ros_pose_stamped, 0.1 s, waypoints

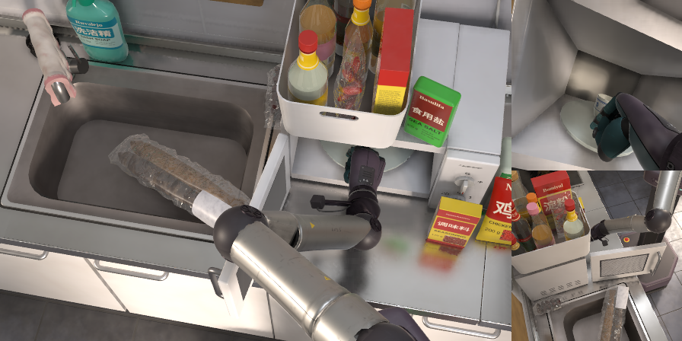R 522 -311 823, 61 -22 -76, 46 -69 56, 0, tips 21 44 80, 17 47 124, 6 44 74, -10 40 66, -22 39 60. Camera -64 231 2476, 37 -19 -91, -56 -83 -6
pose: {position: {x: 0.5216, y: -0.3110, z: 0.8233}, orientation: {x: 0.882, y: 0.324, z: 0.263, w: 0.220}}
gripper: {position: 0.0000}
thumb: {thumb_x: 0.0208, thumb_y: 0.0440, thumb_z: 0.0802}
index: {index_x: 0.0173, index_y: 0.0474, index_z: 0.1241}
middle: {middle_x: 0.0060, middle_y: 0.0436, middle_z: 0.0745}
ring: {ring_x: -0.0098, ring_y: 0.0403, ring_z: 0.0663}
little: {little_x: -0.0220, little_y: 0.0389, little_z: 0.0600}

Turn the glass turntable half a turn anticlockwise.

pose: {position: {x: 0.5628, y: -0.3027, z: 0.8130}, orientation: {x: 0.866, y: 0.360, z: 0.275, w: 0.212}}
thumb: {thumb_x: 0.0207, thumb_y: 0.0441, thumb_z: 0.0802}
index: {index_x: 0.0170, index_y: 0.0471, index_z: 0.1240}
middle: {middle_x: 0.0060, middle_y: 0.0436, middle_z: 0.0744}
ring: {ring_x: -0.0098, ring_y: 0.0403, ring_z: 0.0662}
little: {little_x: -0.0221, little_y: 0.0388, little_z: 0.0606}
